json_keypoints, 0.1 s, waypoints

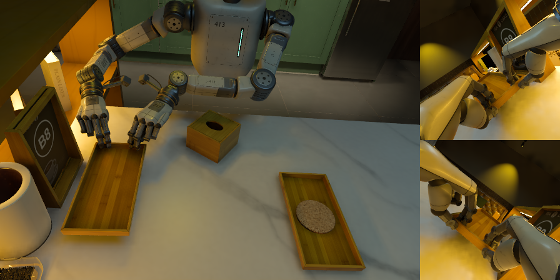R 489 -349 58, 52 19 -83, 80 21 56, 0, tips 18 39 122, 25 56 126, 7 52 124, -10 43 56, -22 42 51. L 486 -260 57, 44 -29 -85, -80 31 -52, 0, tips 18 -42 123, 23 -61 125, 6 -53 124, -10 -43 56, -22 -42 51. Camera 1107 -116 628, -75 7 -65, 2 100 9
{"right": {"points": [426.3, -371.4, 158.1, 481.2, -351.2, 52.8, 497.3, -347.0, 63.9], "thumb": [18.2, 38.7, 122.0], "index": [25.1, 55.7, 125.9], "middle": [6.5, 51.9, 124.0], "ring": [-10.0, 43.2, 55.8], "little": [-21.7, 41.7, 51.1]}, "left": {"points": [432.8, -225.2, 158.9, 477.7, -257.0, 51.8, 493.9, -263.3, 62.3], "thumb": [17.8, -41.5, 122.5], "index": [23.0, -60.9, 124.9], "middle": [5.7, -52.8, 124.5], "ring": [-10.1, -42.8, 56.1], "little": [-21.8, -41.6, 51.1]}}

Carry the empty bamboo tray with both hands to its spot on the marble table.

{"right": {"points": [426.8, -369.1, 158.1, 481.6, -349.3, 52.7, 497.7, -345.1, 63.8], "thumb": [19.0, 69.8, 105.9], "index": [19.1, 34.3, 115.5], "middle": [4.9, 37.1, 114.7], "ring": [-10.3, 42.6, 55.9], "little": [-20.8, 40.4, 52.5]}, "left": {"points": [432.8, -225.4, 158.5, 477.7, -257.4, 51.4, 493.6, -263.6, 61.8], "thumb": [18.2, -74.4, 103.6], "index": [20.5, -42.1, 116.2], "middle": [4.7, -36.0, 113.9], "ring": [-10.5, -42.2, 55.7], "little": [-21.2, -40.9, 51.3]}}
